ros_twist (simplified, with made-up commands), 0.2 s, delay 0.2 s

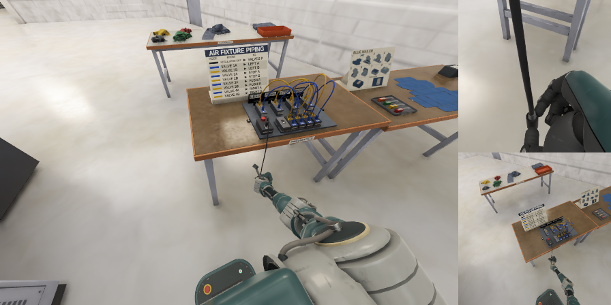R 527 -426 593, 54 6 -84, 3 -100 -6, 7, tips 17 31 107, 18 61 108, 6 44 74, -10 40 66, -21 39 60. Base. Head -23 50. Camera 124 -34 1485, 59 -24 -77, -39 -92 0

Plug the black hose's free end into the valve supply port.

twist: {linear: {x: 0.000, y: 0.000, z: 0.000}, angular: {x: 0.00, y: 0.00, z: 0.00}}
gripper: {position: 0.000}
thumb: {thumb_x: 0.000, thumb_y: 0.008, thumb_z: 0.000}
index: {index_x: 0.003, index_y: -0.008, index_z: 0.000}
middle: {middle_x: 0.000, middle_y: 0.000, middle_z: 0.000}
ring: {ring_x: 0.000, ring_y: 0.000, ring_z: 0.000}
little: {little_x: 0.000, little_y: 0.000, little_z: 0.000}
cmd_vel: {linear: {x: 0.000, y: 0.000}, angular: {z: 0.00}}
head: {pan: 0.00, tilt: 0.00}
